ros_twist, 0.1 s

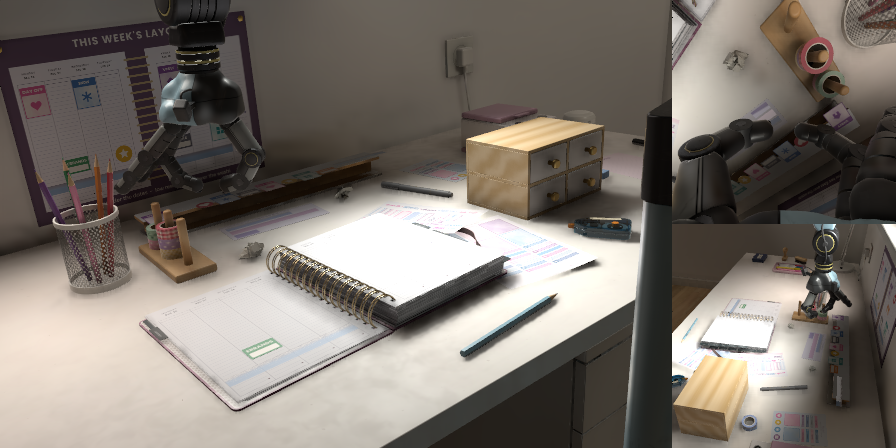R 676 -170 78, 5 4 -100, 84 55 6, 26, tips 0 -26 158, 30 125 157, 0 23 160, -30 125 157. Base. Camera -101 385 361, 65 -68 -36, -74 -66 -9

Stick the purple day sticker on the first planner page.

twist: {linear: {x: 0.162, y: 0.098, z: -0.066}, angular: {x: -0.01, y: 0.03, z: 0.33}}
gripper: {position: 0.026}
thumb: {thumb_x: 0.000, thumb_y: 0.000, thumb_z: 0.000}
index: {index_x: 0.000, index_y: 0.000, index_z: 0.000}
middle: {middle_x: 0.000, middle_y: 0.000, middle_z: 0.000}
ring: {ring_x: 0.000, ring_y: 0.000, ring_z: 0.000}
cmd_vel: {linear: {x: 0.000, y: 0.000}, angular: {z: 0.00}}
